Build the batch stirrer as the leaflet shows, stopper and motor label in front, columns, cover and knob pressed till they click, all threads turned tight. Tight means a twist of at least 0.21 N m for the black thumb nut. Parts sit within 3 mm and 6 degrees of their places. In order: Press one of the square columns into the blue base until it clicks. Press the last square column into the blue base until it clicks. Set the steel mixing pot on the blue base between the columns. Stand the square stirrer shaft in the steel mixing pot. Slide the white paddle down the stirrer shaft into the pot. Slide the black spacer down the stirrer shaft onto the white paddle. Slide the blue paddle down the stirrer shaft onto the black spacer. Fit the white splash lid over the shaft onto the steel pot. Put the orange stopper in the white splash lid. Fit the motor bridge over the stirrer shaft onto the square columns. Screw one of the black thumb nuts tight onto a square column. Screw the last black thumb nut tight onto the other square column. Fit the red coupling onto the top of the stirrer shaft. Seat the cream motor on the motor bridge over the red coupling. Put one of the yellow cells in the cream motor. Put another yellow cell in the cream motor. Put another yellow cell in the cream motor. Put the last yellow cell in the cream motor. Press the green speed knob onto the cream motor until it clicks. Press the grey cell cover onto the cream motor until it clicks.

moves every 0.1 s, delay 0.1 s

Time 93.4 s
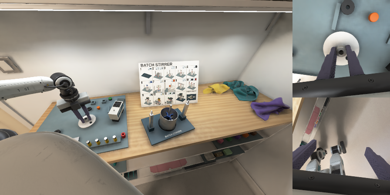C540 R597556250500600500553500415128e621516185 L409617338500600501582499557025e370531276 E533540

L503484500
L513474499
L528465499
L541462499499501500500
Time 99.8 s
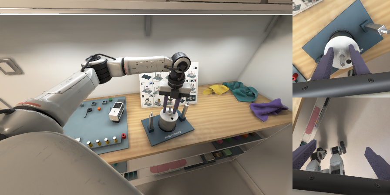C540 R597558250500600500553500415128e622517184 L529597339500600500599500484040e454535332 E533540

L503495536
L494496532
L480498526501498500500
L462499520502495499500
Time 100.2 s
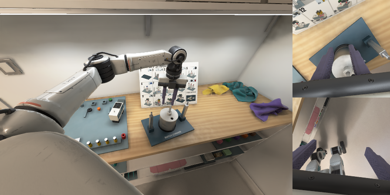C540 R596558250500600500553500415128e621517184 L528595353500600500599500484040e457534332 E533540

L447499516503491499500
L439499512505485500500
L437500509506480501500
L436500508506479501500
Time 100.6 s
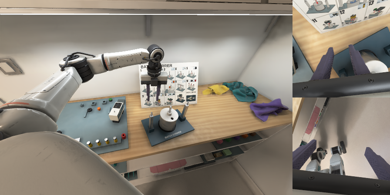C540 R597558250500600500553500415128e622517184 L504595360501600506600499502040e436534332 E533540

L435500507505479501500
L435499507505478502500
L435500508505478503500
L435503508505479503500
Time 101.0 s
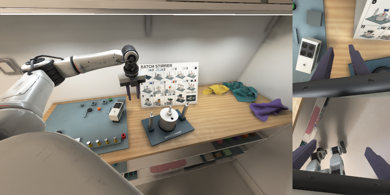C540 R597558250500600500553500415128e622517184 L475594363496599515594499535040e412535325 E533540

L435507508505479504500
L435511507504480504500
L437516504503484504500
L439520500502491502500
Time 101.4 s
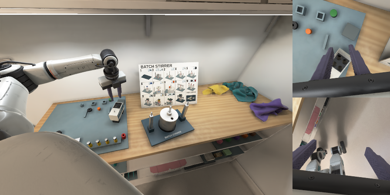C540 R597558250500600500553500415128e622517184 L446598366486597519578499562040e395536314 E533540

L443522499501497501500
L449523499
L459522499
L471518500
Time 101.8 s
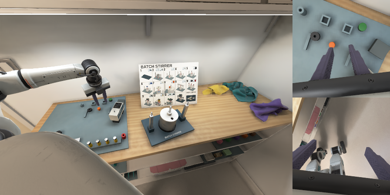C540 R597558250500600500553500415128e622517184 L422608365483597520575500566040e382536300 E533540

L483512501
L493505500
hold
hold
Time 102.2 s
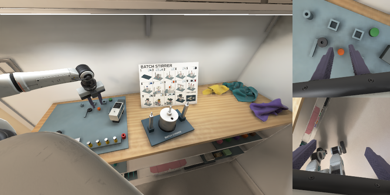C540 R597558250500600500553500415128e622517184 L416613366483597520575500566040e379535296 E533540

L500507499500499500494
L500513499
L499515499
L500513499
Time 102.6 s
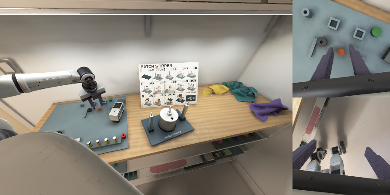C540 R597558250500600500553500415128e622517184 L416616365483597520575500566038e379535296 E533540

L500508499
hold
hold
L500500500500500501500
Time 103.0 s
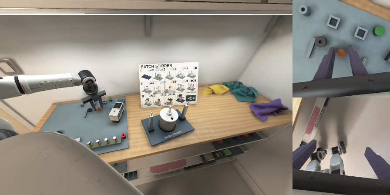C540 R597558250500600500553500415128e622517184 L416619365483597519575500567034e379535297 E533540

hold
L500500500500500500500
L500500500
hold
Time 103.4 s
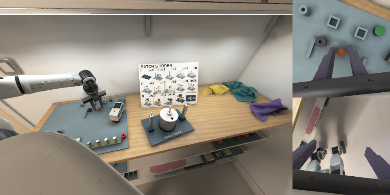C540 R597558250500600500553500415128e622517184 L415619365483597519575500567034e380535297 E533540

hold
L500500500500500500466
hold
hold
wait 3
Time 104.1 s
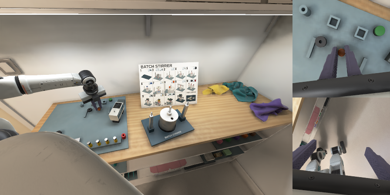C540 R597558250500600500553500415128e622517184 L415619365483597519575500567019e380535297 E533540

L501494500
L503484499
L513473496
L528465491
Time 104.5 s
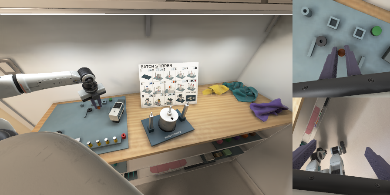C540 R597558250500600500553500415128e622517184 L417614364483597520575500567018e379535296 E533540

L542463487500503500500
L550466484499508500500
L555469482499511500500
Re500500499 L557472482500512500500e524497528
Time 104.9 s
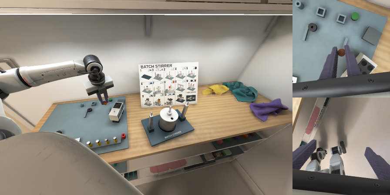C540 R597558250500600500553500415128e622517184 L436599358484597521580500560018e383535302 E533540

L559474482500512500500e529493530
L559475481500512500500
L559479479499512500500
L560482478499511500500
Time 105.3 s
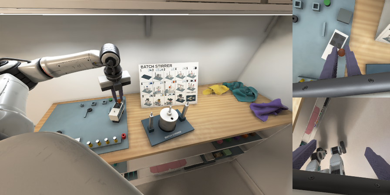C540 R597558250500600500553500415128e622517184 L462587350488596524590500544018e396533315 E533540

L561485477500508499500
L561487476500504499500e554485524
L560491475e558476518
L560496474e560472511
